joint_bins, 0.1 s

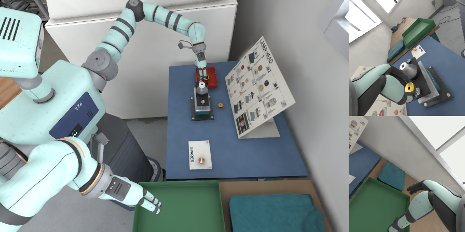R joints 118 71 -77 117 -125 99 -136, 480 -139 351, 0 0 -100, 100 0 0, 81, tips 13 -10 103, 18 89 104, 3 90 105. L joints 87 112 -96 98 -55 63 96, 418 473 182, -1 1 -100, -64 77 1, 21, tips 13 -22 104, 17 -56 105, 3 -55 105. Torso joints 224. Base. Camera 636 -160 801, -32 48 -82, 91 41 -11

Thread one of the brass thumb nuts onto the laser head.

128 128 128 128 128 128 128 255 128 128 128 128 128 128 128 128 128 127 127 128 129 127 124 134 20 128 128 128 128 128 128 128 128 128 128 128 128 128
